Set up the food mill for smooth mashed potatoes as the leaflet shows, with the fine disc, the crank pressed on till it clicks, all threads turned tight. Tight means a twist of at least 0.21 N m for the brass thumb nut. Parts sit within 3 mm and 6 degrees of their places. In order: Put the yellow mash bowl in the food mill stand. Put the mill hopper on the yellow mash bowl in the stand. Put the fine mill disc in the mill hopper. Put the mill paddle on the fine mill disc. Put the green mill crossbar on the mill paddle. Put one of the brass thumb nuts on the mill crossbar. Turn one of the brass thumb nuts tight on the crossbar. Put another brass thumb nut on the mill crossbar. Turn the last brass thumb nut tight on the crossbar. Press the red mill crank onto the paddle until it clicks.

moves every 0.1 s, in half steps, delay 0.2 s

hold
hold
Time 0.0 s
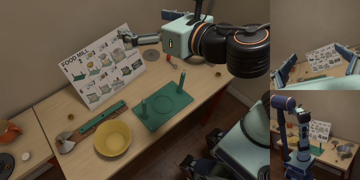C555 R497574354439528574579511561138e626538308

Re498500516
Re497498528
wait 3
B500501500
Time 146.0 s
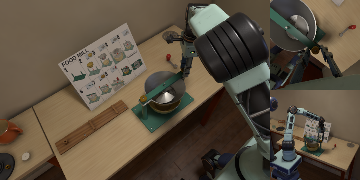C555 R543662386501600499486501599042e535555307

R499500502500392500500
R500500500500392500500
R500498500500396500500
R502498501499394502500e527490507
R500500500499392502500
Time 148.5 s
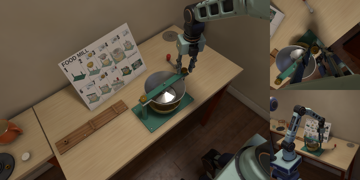C555 R543661386501600499599500515042e568544317

R500500500500500500460
R500500500500500500460
hold
hold
hold
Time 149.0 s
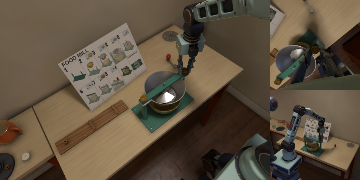C555 R542661386501600499599500515029e568544317

R500500500500504500500
R500500500500524500500e488502496
R500500500500548500500
R500500500500576500500
R500500500500598500500
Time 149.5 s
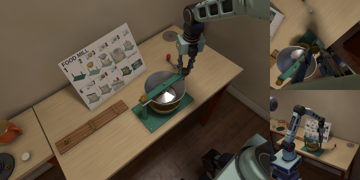C555 R542661386501600499600499503028e567544316

R500500500500610500500
R500500500500610500500
R500500500500610500500
R501500498500612500500
R501500498501612498500e473504490
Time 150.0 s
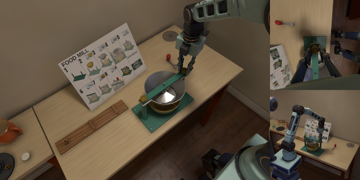C555 R542661386500600498562499421028e562545315

R501500498501612498500
R501500498500612500500
R501500498500610500500
R501500498500610500500
R501500498498608499500e470508490
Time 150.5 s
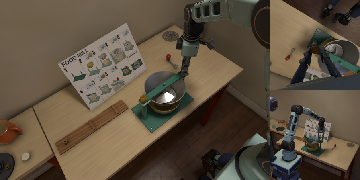C555 R542661386500600499463499407028e556546312

R501500498498610499500
R502500497500610497500
R501502496500610497500
R501502496498612499500
R501502496498608499500e463514490
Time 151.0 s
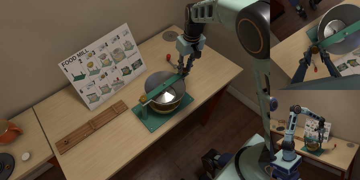C555 R542661386500600499401500485028e549548310

R501502496498608499500
R500502497500610497500
R500502497500612497500
R500502497498612499500e457526491
R500502497498608499500
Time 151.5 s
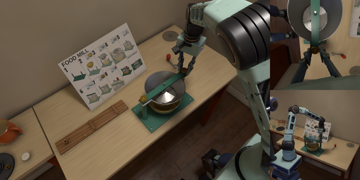C555 R543661386500600499437501577028e539552308

R500502497498610499500
R500502497498610499500
R500502497498610499500e455536494
R500502497498610499500
R500502497498610499500
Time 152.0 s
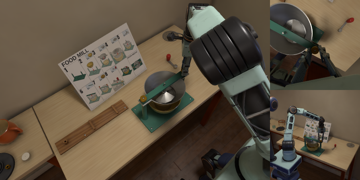C555 R543661386500600499534501594028e528560306

R500502497498606499500
R500502497498590499500
R500502497498566499500
R498502499500536500500
hold
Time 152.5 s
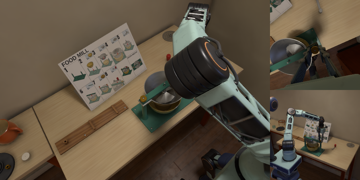C555 R543661386500600499595500531029e520568305

hold
R500502500498518499500e487514501
R500502500498538499500
R500502500501558498500
R500502500501570498500
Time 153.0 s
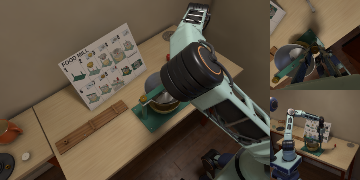C555 R543662386500600498599500513028e518570305

R500502500500560500500e466548502
R502502501498546499500e443598510
R503502500500532497500e435632514
R502502501e459596512
Re485540507
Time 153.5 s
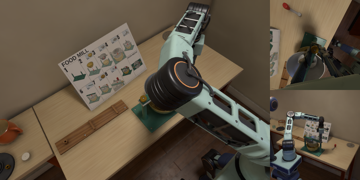C555 R542661386500600498594500465029e507589306

hold
hold
R502502501500502500513
hold
hold
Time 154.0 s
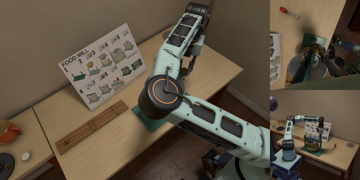C555 R542662386500600499592500461030e505594307

hold
R500502500500494497500
R500502500500474500500
R500502500500450500500
R501502498500422500500e508480496
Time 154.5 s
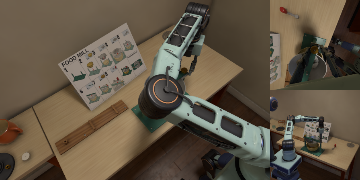C555 R543661386500600499595499468041e506593307

R500502497500402500500
R500502497498392499500e512470494
R501502498498390499500
R500502500500390500500e515466496
R501502498499392502500
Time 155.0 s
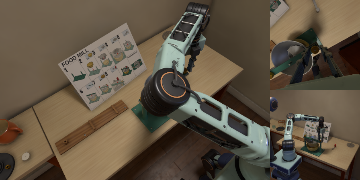C555 R542661386501600499585500553041e509585306

R501502498500392500500e520464497
R502502501500398500500
R500502500500418500500
R500502500500442500500e512482497
R498502499500470500500
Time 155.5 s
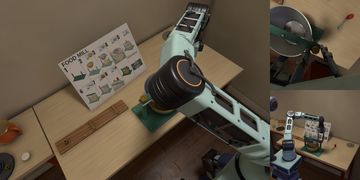C555 R543662386501600499508501600041e514575305

hold
hold
R497502500499500502460
R497502500499500502460
R498502499500500500461
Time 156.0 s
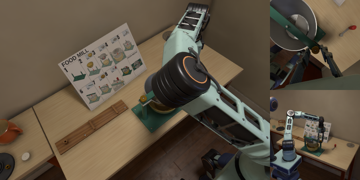C555 R543661386501600499494501600039e515574305

hold
hold
hold
R501502496500506500500
R501502496500522500500
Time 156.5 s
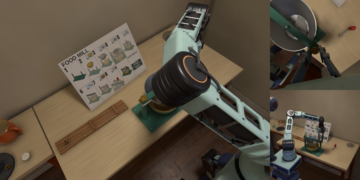C555 R542662386501600499493501600028e515574305

R501502496498544499500
R501502496498570499500e480530503
R504502495500590500500
R502502494500598500500
R498502496498598499500e479538505
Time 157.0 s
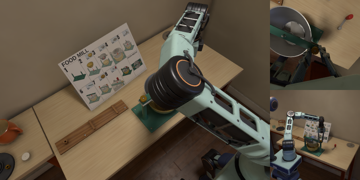C555 R543661386500600500538500592029e512579305

R497502498498598499500
R500502497500598500500e482538504
R500502497500596500500
R498502499500592500500
R497502500498578499500e488530503
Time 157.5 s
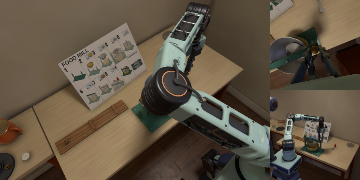C555 R543661386500600499595500531029e508587306

R499502502500556497500
R499502502501530498500
hold
hold
R502502501500504500526
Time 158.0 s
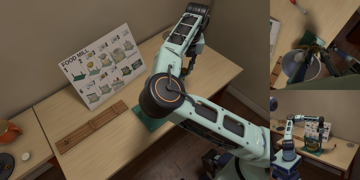C555 R542661386500600499600500490028e506591306

hold
hold
hold
hold
hold
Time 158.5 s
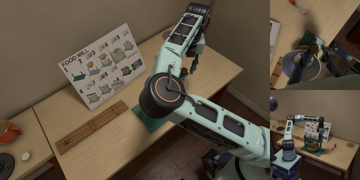C555 R543662386500600499599500489053e506591307

hold
hold
hold
hold
R497486500500488500500
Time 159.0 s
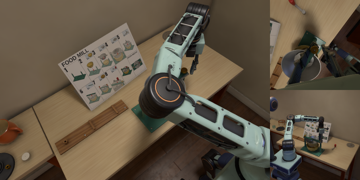C555 R543662386500600499599500489054e506591307

R494470498500474500500
R487456491500454500500
R477452481500438500500e506464468
R461464469500426500500e503466455
R445478460500418500500e501468444
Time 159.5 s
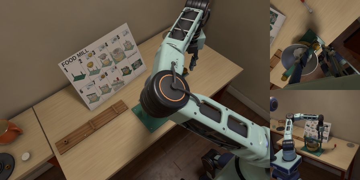C555 R541655385500600499599500514054e507587304

R439490455499418502500e502472440
R436496453499418502500
R432500450499416502500
R435500450500416500500
R434500451500416500500e510478445
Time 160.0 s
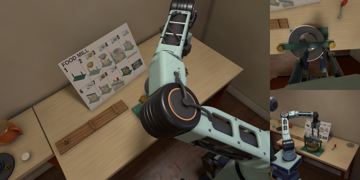C555 R523650372500600499555501583054e509577286

R434500451499416502500e511480451
R434500451499416502500e516478455
R435500450499416502500e521476458
R434500451499416502500e520478465
R439506455499420502500
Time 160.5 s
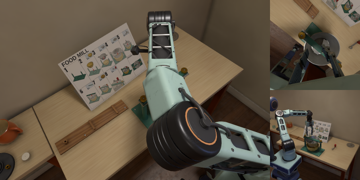C555 R505650358500600499478501598054e512571272

R452520464499426502500
R466532475500434500500
R481534489502452501500
R492530494500468503500e499502502
R498516499499484502500
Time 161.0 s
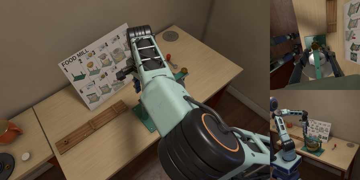C555 R494656350501600499424501565054e516567268

R500506500
hold
hold
R502510501
R503520502503500500460
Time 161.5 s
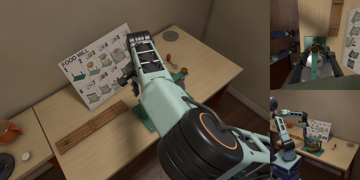C555 R494658350500600498420501559054e515567268

R502516501503500500460
R501506498500500500460
R501500498500500500460
R500500500500500500466
hold
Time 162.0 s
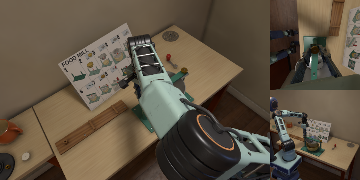C555 R494661350500600499420500559029e515568268

R500498500500502500500
R500500500500516500500
R500500500500532500500
R500500500500548500500
R499500502500556500500e483524493
